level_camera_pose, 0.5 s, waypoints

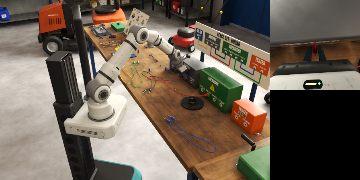R 324 899 1610, 39 91 16, 38 0 -93, 21. Base. Camera 1801, -2 53 85, 100 5 0
R581725653539591516538500407021 B500500500

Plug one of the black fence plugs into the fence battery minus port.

R576717650540591512529500404028
